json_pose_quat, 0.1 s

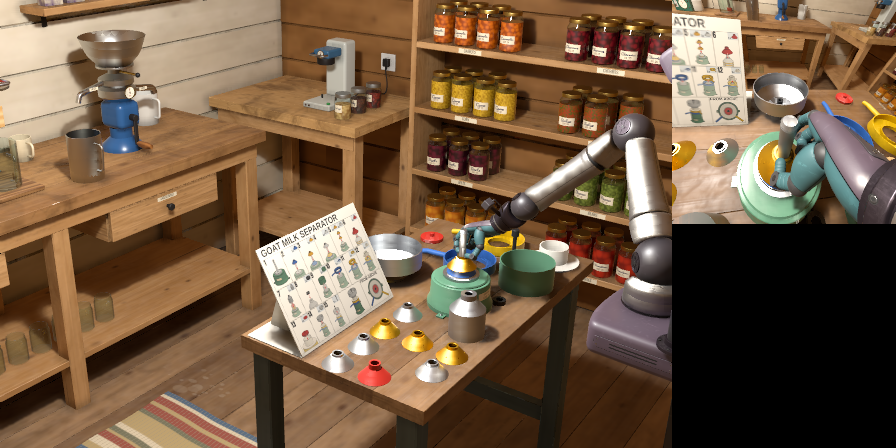R 635 -77 148, 17 47 -87, 94 -34 0, 14, tips 18 26 107, 18 65 109, 6 45 63, -10 42 56, -22 42 51. Base. Camera -548 1798 1178, 61 -69 -39, -75 -66 0
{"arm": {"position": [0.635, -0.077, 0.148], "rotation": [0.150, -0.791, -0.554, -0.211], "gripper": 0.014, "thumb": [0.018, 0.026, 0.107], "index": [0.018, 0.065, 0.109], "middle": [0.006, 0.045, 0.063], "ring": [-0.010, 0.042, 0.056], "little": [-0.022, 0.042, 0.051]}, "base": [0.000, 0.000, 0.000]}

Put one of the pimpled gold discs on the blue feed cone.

{"arm": {"position": [0.634, -0.077, 0.140], "rotation": [0.148, -0.791, -0.554, -0.212], "gripper": 0.000, "thumb": [0.017, 0.035, 0.102], "index": [0.020, 0.052, 0.102], "ring": [-0.011, 0.043, 0.056], "little": [-0.021, 0.042, 0.051]}}
